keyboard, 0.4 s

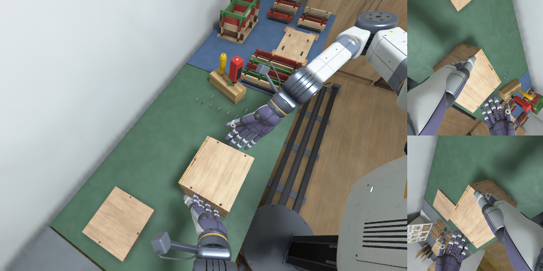R 74 491 235, -65 15 -75, -21 91 36, 30, tips 57 104 74, 27 143 97, 4 153 102, -17 142 101, -40 123 85. L 8 492 120, 31 15 94, 42 -91 0, 28, tips 55 -104 75, 26 -140 101, 5 -153 102, -18 -145 98, -40 -123 85. Base. Camera 773, -3 88 47, 100 3 0

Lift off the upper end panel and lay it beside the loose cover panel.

R> a6 s11 x1 thumb 1 0 0 L> d6 w11 x1
